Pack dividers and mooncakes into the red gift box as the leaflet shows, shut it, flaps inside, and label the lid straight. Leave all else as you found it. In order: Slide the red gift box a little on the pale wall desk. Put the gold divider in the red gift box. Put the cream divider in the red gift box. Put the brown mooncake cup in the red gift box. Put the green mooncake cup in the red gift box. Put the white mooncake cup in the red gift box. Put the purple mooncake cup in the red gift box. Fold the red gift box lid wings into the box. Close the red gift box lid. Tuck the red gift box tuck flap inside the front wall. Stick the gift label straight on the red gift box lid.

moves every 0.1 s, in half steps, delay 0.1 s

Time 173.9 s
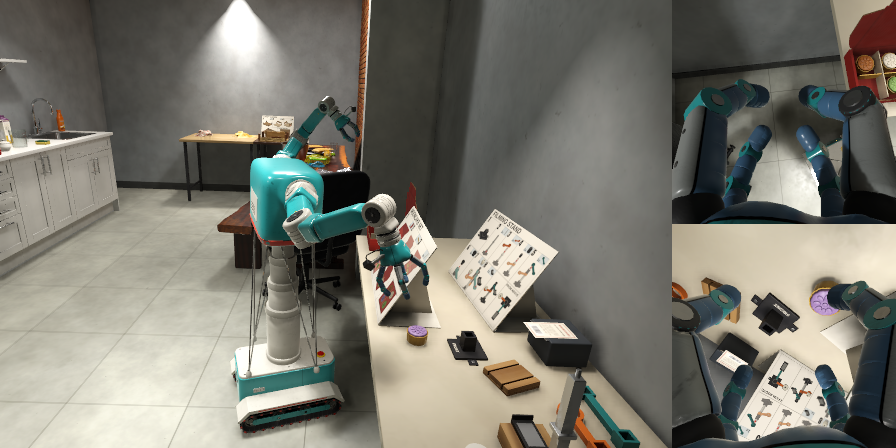C519 R549627487536593489517505598084t500451623i549500623m500549623r451500623e479606536 L527567782570571491541450424035t500524623i524500623m500476623r476500623e453580823

R521536526511530515500
R524538527512532514500
R524536527512530514500
R522536528512530514500
R522536528511530515500
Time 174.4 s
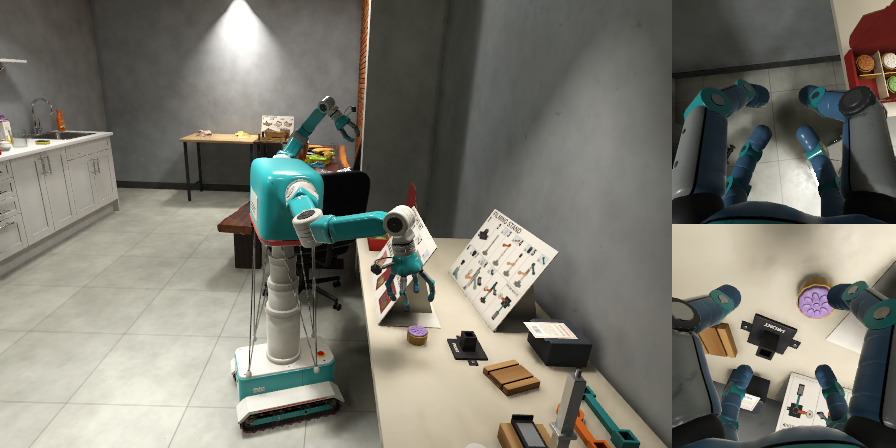C519 R555639494518598491547500589084t500451623i549500623m500549623r451500623e488605537 L527567782570571491541450424035t500524623i524500623m500476623r476500623e453580823

R523538525511530515500
R523538525512530514500
R523538525512532514500
R521534524510530513500
R513520516506518508500
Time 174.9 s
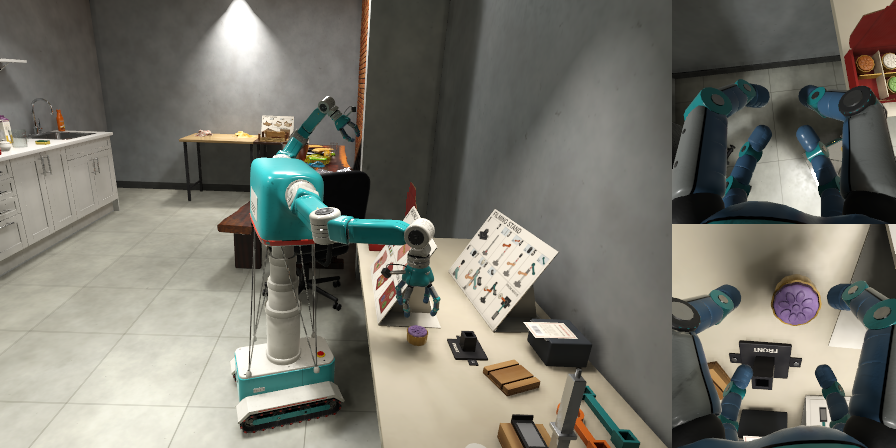C519 R561649501504600497569499573084t500451623i549500623m500549623r451500623e498604540 L527567782570571491541450424035t500524623i524500623m500476623r476500623e453580823

hold
hold
hold
R498522501t500503500i497500500m500497500r503500500
R498544501t500506500i492500500m500492500r508500500
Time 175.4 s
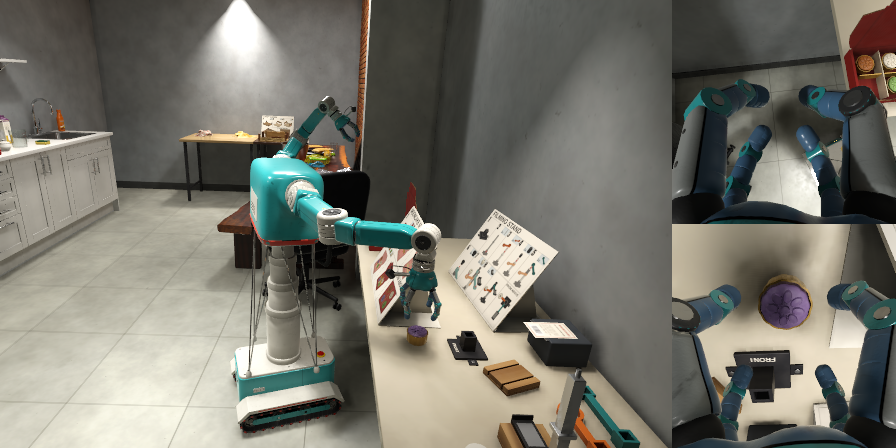C519 R562651503500600500574500567084t500451623i549500623m500549623r451500623e501605541 L527567782570571491541450424035t500524623i524500623m500476623r476500623e453579823

R500548500t500503500i497500500m500497500r503500500
R502538499t500506500i491500500m500491500r509500500
R500534500t500499500i502500500m500502500r499500500
R498532501i502500500m500502500
R498532501
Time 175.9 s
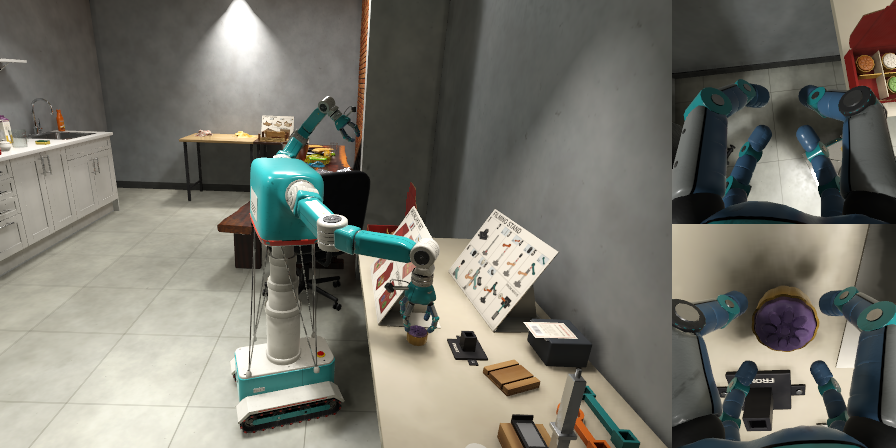C519 R562663503500600500574500567071t500457623i542500623m500542623r458500623e501611541 L527567782570571491541450424035t500524623i524500623m500476623r476500623e453580823

R500530500
R500518500
hold
hold
R500500500t500504500i496500500m500496500r504500500
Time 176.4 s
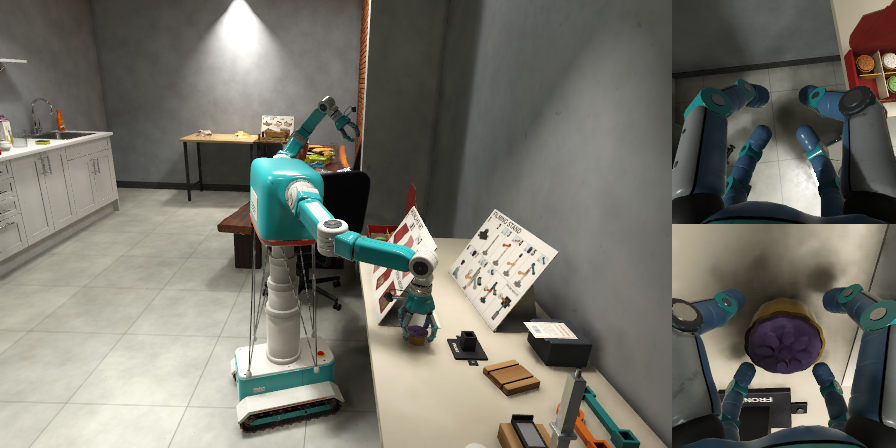C519 R562669503500600500574500567077t500455623i545500623m500545623r455500623e501614541 L527567782570571491541450424035t500524623i524500623m500476623r476500623e453580823

R500504500t500505500i495500500m500495500r505500500
R500504500i495500500m500495500
Rt500505500i495500500m500495500r505500500
Rt500504500i495500500m500495500r505500500
Rt500505500i495500500m500495500r505500500
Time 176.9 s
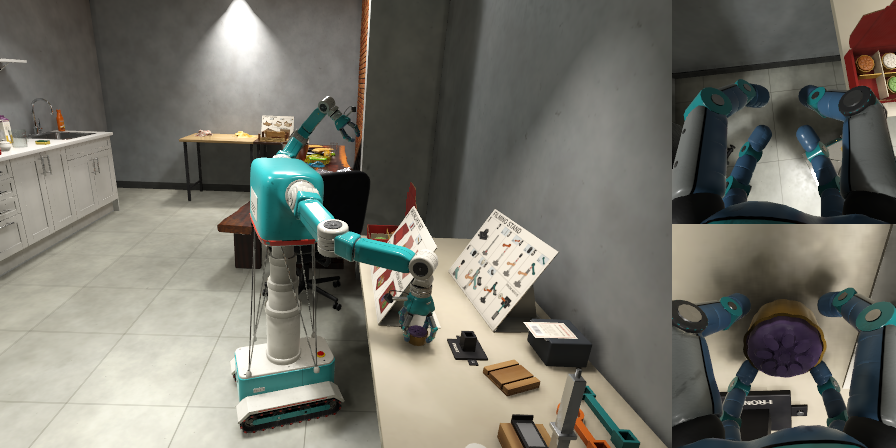C519 R562670503500600500574500567066t500461623i540500623m500540623r460500623e501615541 L527567782570571491541450424035t500524623i524500623m500476623r476500623e453580823

Rt500504500i495500500m500495500r505500500
Rt500504500i495500500m500495500r505500500
Rt500504500i495500500m500495500r505500500
Rt500504500i495500500m500501500r499500500
R500494500t500504499i493500498m500492498r508500498
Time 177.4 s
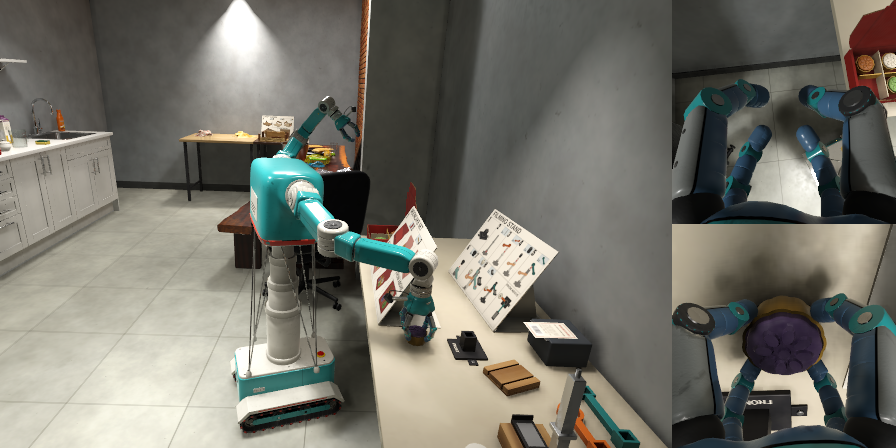C519 R562670503500600500574500567056t500466623i535500623m500535623r465500623e501615541 L527567782570571491541450424035t500524623i524500623m500476623r476500623e453580823

R500482500t500512497i481500494m500480494r520500494
R499468498t500519493i472500488m500470488r530500488
R497456499t500520492i471500487m500470487r530500487
R498446501m500471488
R500428500i472500488r529500488
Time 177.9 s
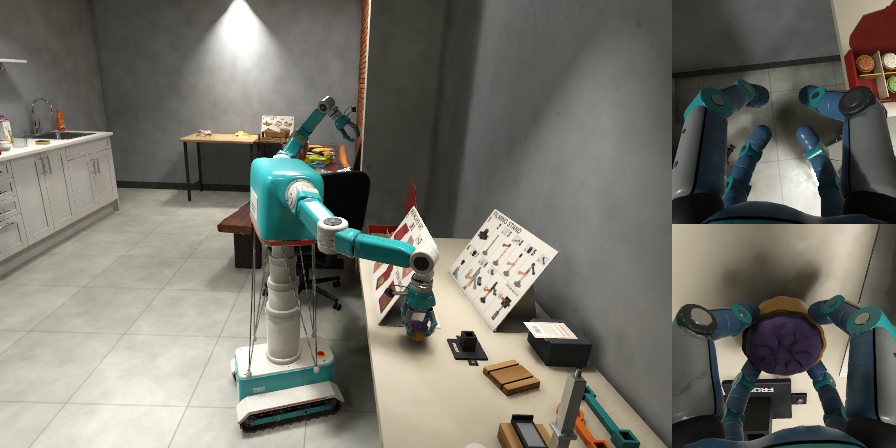C519 R562663503500600500574500567052t500468622i532500623m500533623r467500623e501610541 L527567782570571491541450424035t500524623i524500623m500476623r476500623e453580823

R499414498t500519493e507464501
R497404499
R498406501
R498434501
R500468500
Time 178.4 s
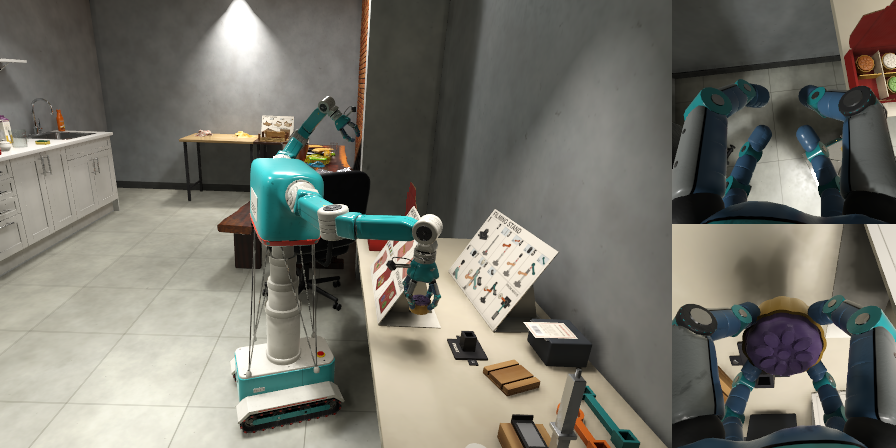C519 R563641503500600500574500567052t500468622i532500623m500533623r467500623e503599542 L527567782570571491541450424035t500524623i524500623m500476623r476500623e453580823

R499490498
hold
hold
hold
hold
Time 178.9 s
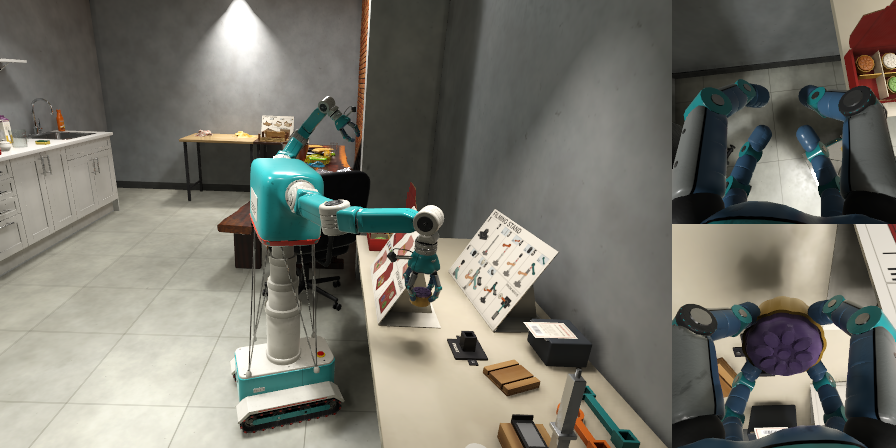C519 R563639503500600500574500567052t500468622i532500623m500533623r467500623e503598542 L527567782570571491541450424035t500524623i524500623m500476623r476500623e453580823

hold
R499498503
hold
R500498500
hold
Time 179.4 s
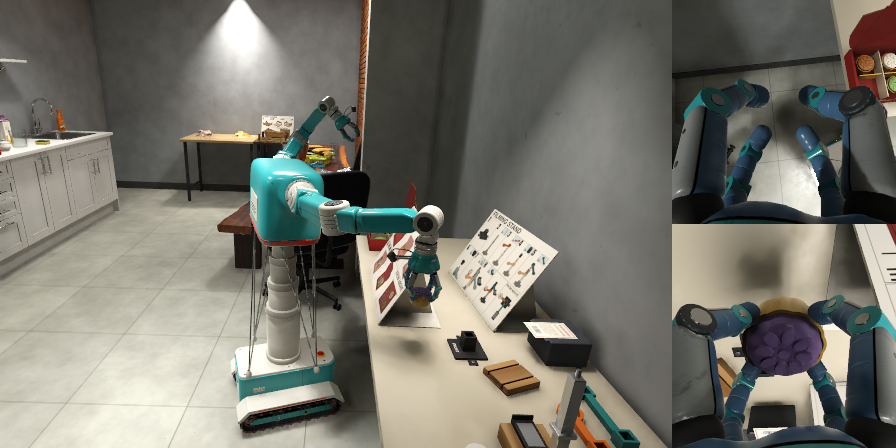C519 R563639503500600500574500567052t500468622i532500623m500533623r467500623e503598542 L527567781570571491541450424035t500524623i524500623m500476623r476500623e453580823

hold
B501500499
B505500491
B513500475
R499498498 L504500498 B522499457
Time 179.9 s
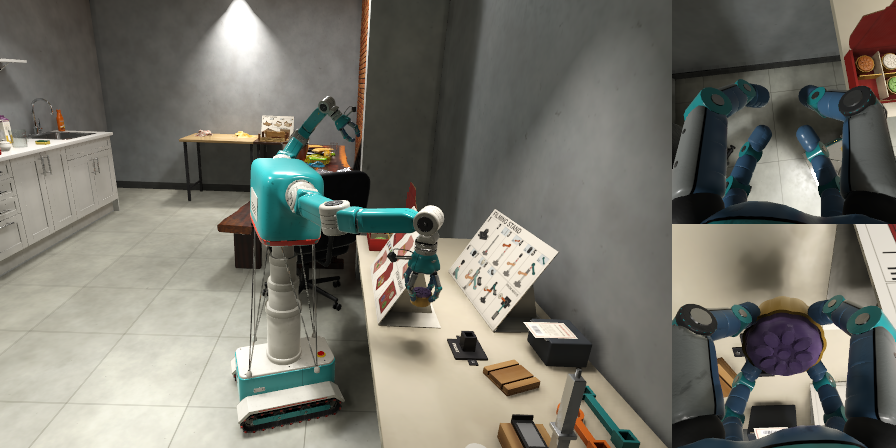C519 R561639502500600500575500566052t500468622i532500623m500533623r467500623e502598541 L530567781570571490540450423035t500524623i524500623m500476623r476500623e459580824

R499500498 B528498443
L504498498 B533498437
R497498499 B535496439
B533495445
B527494458
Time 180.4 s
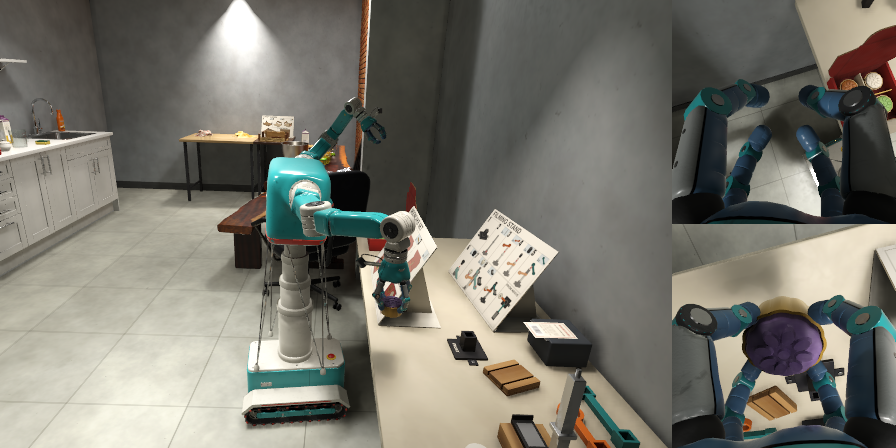C519 R533639485500600500588500547052t500468622i532500623m500533623r467500623e482599537 L567567764566571474521450416035t500524623i524500623m500476623r476500623e511580822

R500496500 B519493480
R500494503 L493496504 B510491501
R503494503 L494496505 B497491511
R496496501 B480491510
B464493496
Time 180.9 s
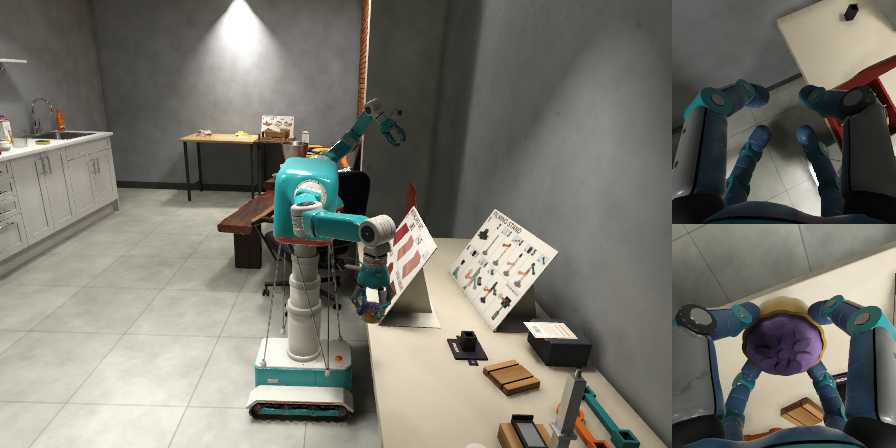C519 R530639482500600500591500543052t500468622i532500623m500533623r467500623e483598537 L578568759564571471517450415035t500524623i524500623m500476623r476500623e518580821

B454496485
B451497487
B454497490
L503500500 B464497492
B479497490
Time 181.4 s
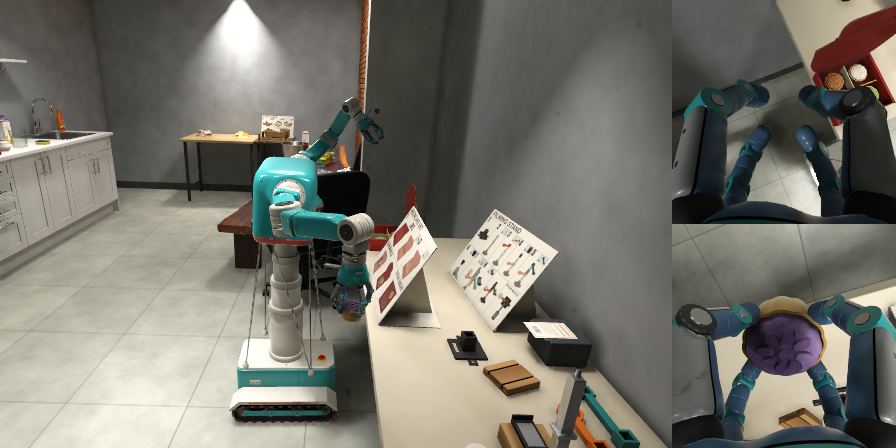C519 R512639483500600500589500545052t500468622i532500623m500533623r467500623e465598537 L552567761565571473519450416035t500524623i524500623m500476623r476500623e491580821

hold
hold
hold
hold
hold
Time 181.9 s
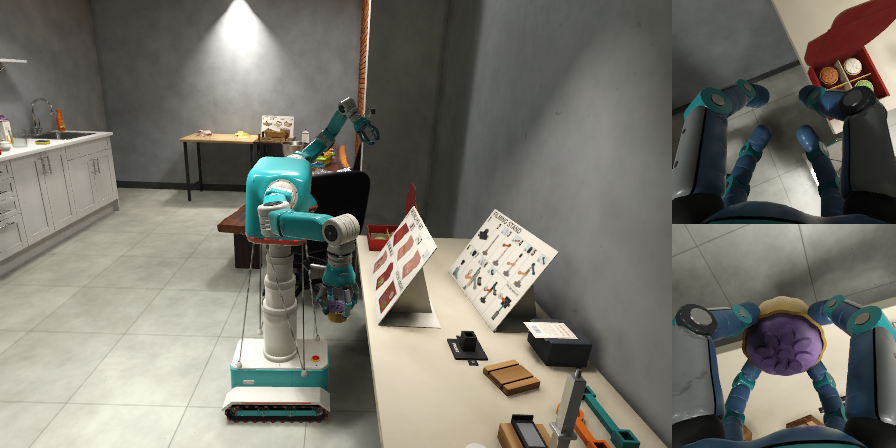C519 R504639482500600500590500544052t500468622i532500623m500533623r467500623e457598536 L548567759565571472518450415035t500524623i524500623m500476623r476500623e488580820

hold
Ri472501488m499471488r529501488
Ri472501488m499471488r529501488
Ri472501488m499471488r529501488
Ri472501488m499471488r529501488 B500500500
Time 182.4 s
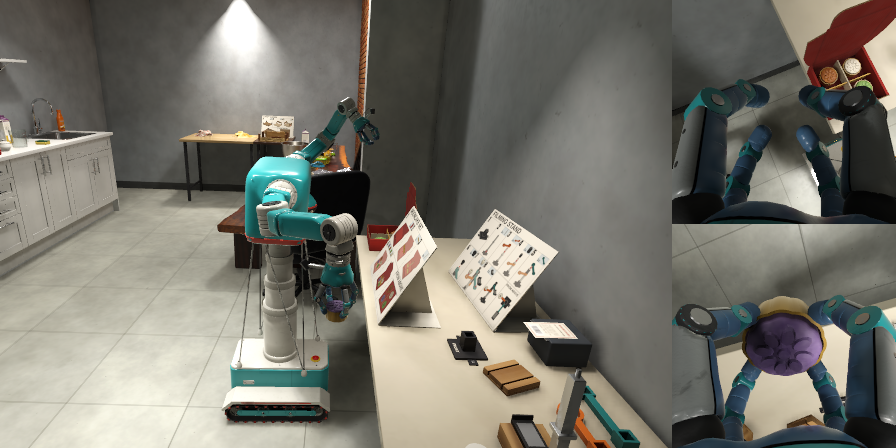C519 R504639482500600500590500544052t500468622i532500623m500533623r467500623e457598536 L548567759565571472518450415035t500524623i524500623m500476623r476500623e488580820

Ri472501488m499471488r529501488 E510495
Ri472501488m499471488r529501488 E534480
Ri472501488m499471488r529501488 E568459
Ri472501488m499471488r529501488 E600440
Ri472501488m498471488r529501488 E620428
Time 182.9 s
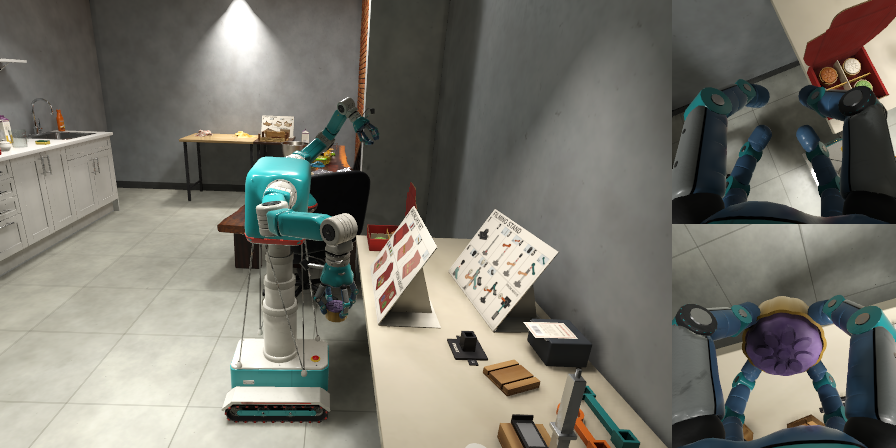C519 R504639482500600500590500544052t500468622i532500623m500533623r467500623e457598536 L548567759565571472518450415035t500524623i524500623m500476623r476500623e488580820

Ri472501488m498471488r529501488 E625425
Ri472501488m498471488r529501488 E612433
Ri472501488m498471488r529501488 E583450
Ri472502488m498471488r529502488
Ri472502488m498471488r529502488
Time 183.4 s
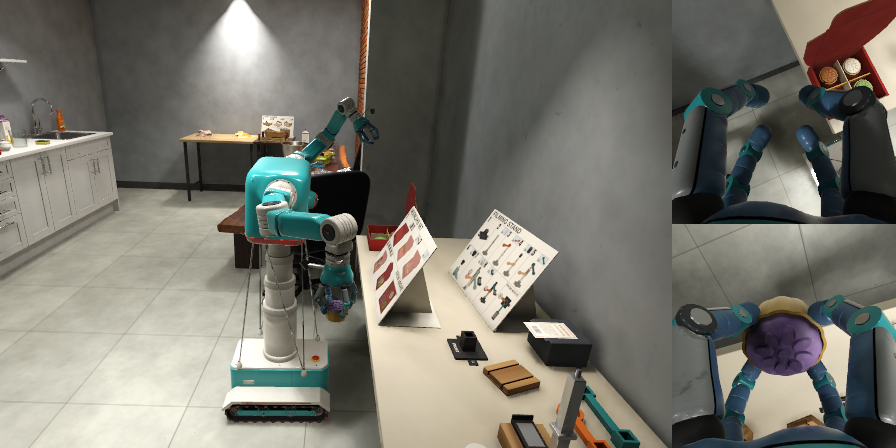C519 R504639482500600500590500544052t500468622i532500623m500533623r467500623e457598536 L548567759565571472518450415035t500524623i524500623m500476623r476500623e488580820

Ri472502488m498471488r529502488
Ri472502488m498471488r529502488
Ri472502488m498471488r529502488
Ri472502488m498471488r529502488
Ri472502488m498471488r529502488
